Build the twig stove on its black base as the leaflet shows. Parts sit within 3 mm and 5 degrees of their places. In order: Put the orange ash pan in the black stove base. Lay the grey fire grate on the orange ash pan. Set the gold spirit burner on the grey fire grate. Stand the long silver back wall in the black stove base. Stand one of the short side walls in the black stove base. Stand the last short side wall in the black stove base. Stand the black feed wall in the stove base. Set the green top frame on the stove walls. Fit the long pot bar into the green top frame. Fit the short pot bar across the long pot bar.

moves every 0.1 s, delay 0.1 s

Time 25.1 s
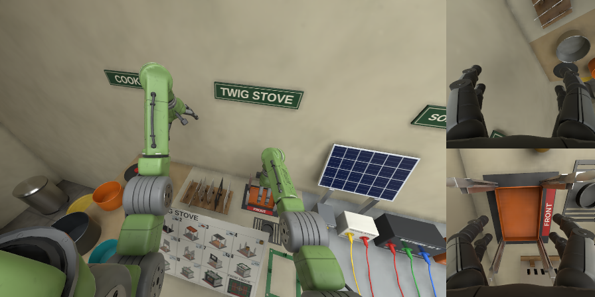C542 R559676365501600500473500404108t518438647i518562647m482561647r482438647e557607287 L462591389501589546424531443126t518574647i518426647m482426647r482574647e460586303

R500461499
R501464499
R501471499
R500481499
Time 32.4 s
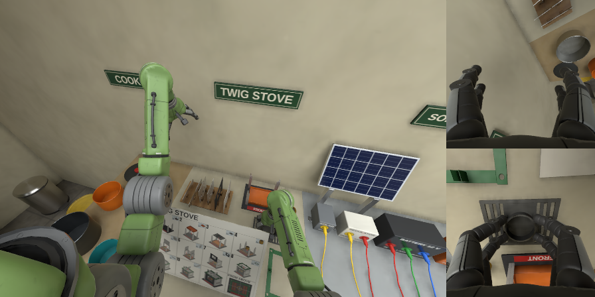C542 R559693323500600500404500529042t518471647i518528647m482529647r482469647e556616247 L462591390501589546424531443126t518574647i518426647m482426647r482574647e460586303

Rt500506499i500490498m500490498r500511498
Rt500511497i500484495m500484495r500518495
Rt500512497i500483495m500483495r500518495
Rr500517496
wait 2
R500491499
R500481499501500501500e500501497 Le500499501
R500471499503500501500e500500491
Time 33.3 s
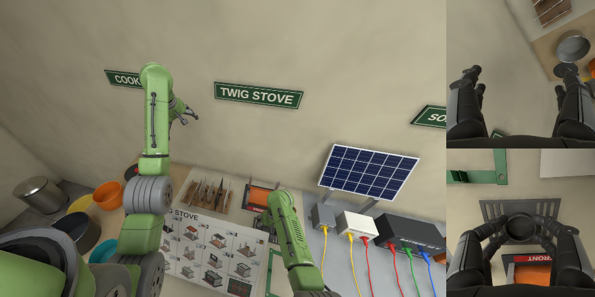C542 R559693323500600500404500529039t519472646i518527646m482527646r482471646e556616247 L462591390501589546424531443126t518574647i518426647m482426647r482574647e460586303

R501464498506500500500
R501456499512500500500
R500451501516500500500
R500447506517499500500
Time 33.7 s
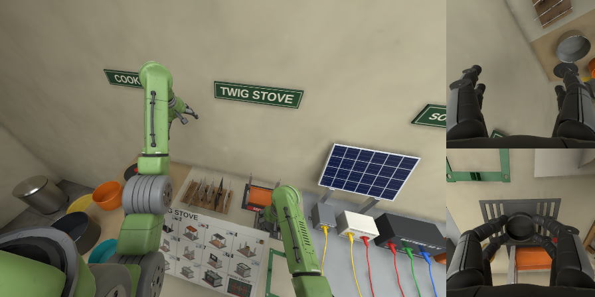C542 R559675323500599513404496529039t519472646i518527646m482527646r482471646e556613236 L462590389501589546424531443126t518574647i518426647m482426647r482574647e460586303

R500448513516498499500
R499453523512498498500
R498458532507499497500
R498466541501499497500
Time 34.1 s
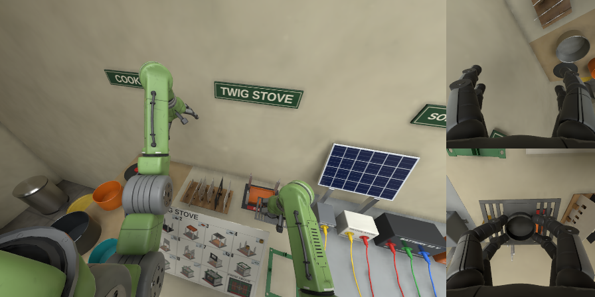C542 R559657330501595531404492526039t519472646i518527646m482527646r482472646e556612235 L462590390501589546424531443126t518574647i518426647m482426647r482574647e460586304

R499475547495499498500
R499487547490499500500
R500497545487500501500
R501508541485500501500
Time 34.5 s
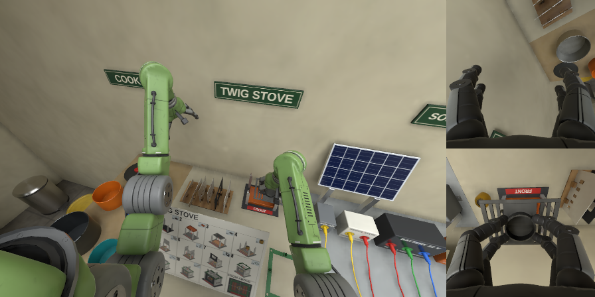C542 R558647348503597526403496525039t519472646i518527646m482527646r482472646e556605257 L462590390501589546424531443126t518574647i518426647m482426647r482574647e460586303

R502515537485501502500
R502519528487501502500
R501520517492501501500
R501516506496500501500
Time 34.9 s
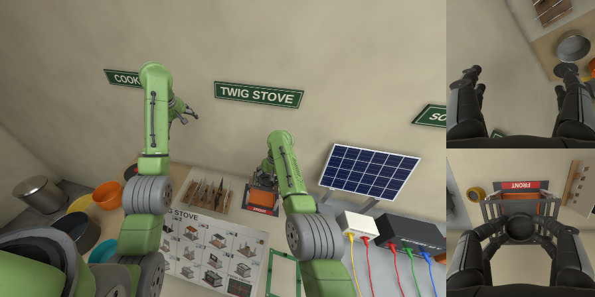C542 R559653363500600504403499526039t519472646i518527646m482527646r482472646e557595283 L462590389501589546424531443126t518574647i518426647m482426647r482574647e460586302

R500508500
hold
hold
hold
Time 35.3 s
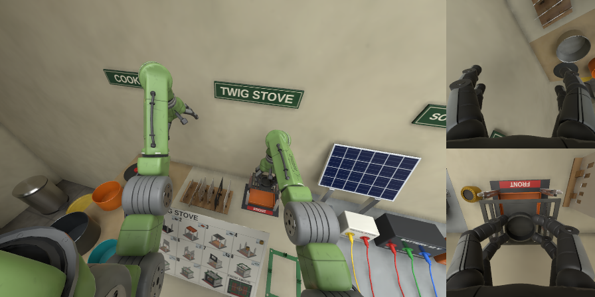C542 R559657365499600500403500526039t519472646i518527646m482527646r482472646e557594287 L462590389501589546424531443126t518574647i518426647m482426647r482574647e460586302

hold
hold
hold
hold
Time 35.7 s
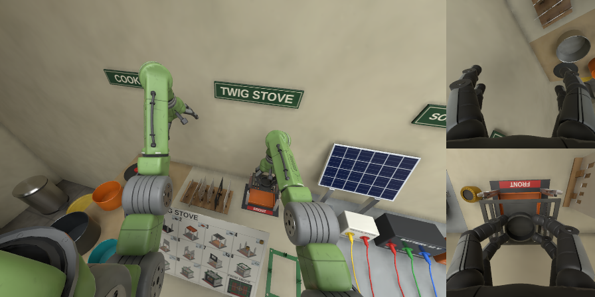C542 R559657365499600500403500526039t519472646i518527646m482527646r482472646e557594287 L462590389501589546424531443126t518574647i518426647m482426647r482574647e460586302

hold
hold
R501499498
R501499498
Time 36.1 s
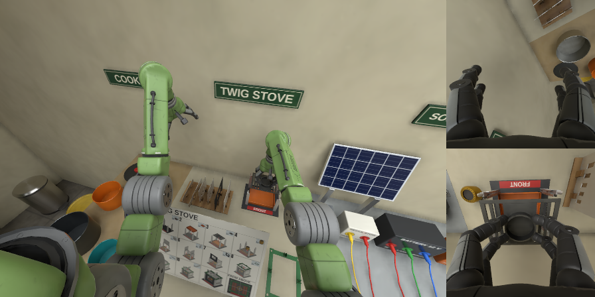C542 R559657365499600500403499526039t519472646i518527646m482527646r482472646e557594287 L462590389501589546424531443126t518574647i518426647m482426647r482574647e460586302

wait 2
R500499498
R499503497500500499500
R499508497
R499513497
